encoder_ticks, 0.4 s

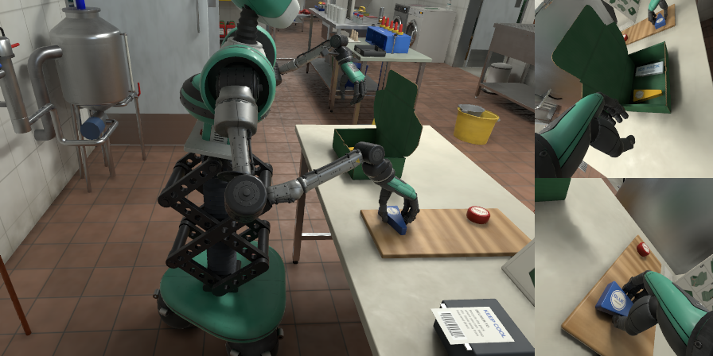R joints 11 49 -8 119 34 -71 14, 494 -302 810, 3 -13 -99, 98 19 0, 35, tips 15 21 124, 21 72 126, 4 69 125, -12 65 122, -28 66 110. L joints 26 58 3 119 80 -91 -16, 442 288 955, -5 6 -100, -68 73 8, 33, tips 15 -23 124, 21 -71 125, 4 -71 125, -13 -72 122, -28 -74 109. Torso joints 214. Base. Camera 146 -1168 1402, -1 87 -49, 100 2 3
2177,2600,1963,3403,2438,1235,2209,35,15,21,124,21,72,126,4,69,125,-12,65,122,-28,66,110,2341,2708,2080,3407,2964,1012,1864,33,15,-23,124,21,-71,125,4,-71,125,-13,-72,122,-28,-74,109,214,0,0,2048

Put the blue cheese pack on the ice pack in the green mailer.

2229,2633,1990,3438,2530,1175,2168,20,16,34,122,20,63,124,4,66,124,-12,64,121,-28,66,110,2340,2708,2081,3407,2964,1012,1864,33,15,-23,124,21,-70,125,4,-71,125,-13,-72,122,-28,-74,109,214,0,0,2048
